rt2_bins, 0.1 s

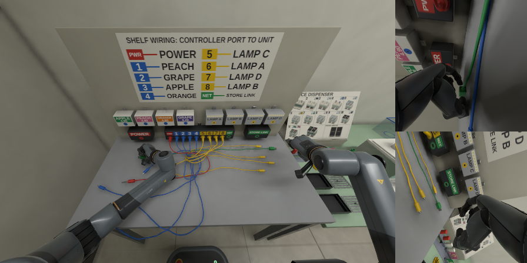R 483 -465 141, 27 -53 -81, 96 22 17, 16, tips 17 24 108, 26 68 109, 6 44 75, -13 40 67. L 562 294 10, -3 77 -64, -94 -24 -25, 16, tips 18 -24 108, 26 -69 109, 6 -44 75, -13 -40 67. Base. Camera 132 -2 621, 71 -2 -70, -3 -100 0

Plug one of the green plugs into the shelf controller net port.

0 128 128 128 128 128 128 213 128 128 128 128 128 128 128 128 128 128 128 128 128 128 126 128 128 128 212 128 128 128 128 128 128 128 128 128 128 128 128 128 128 128
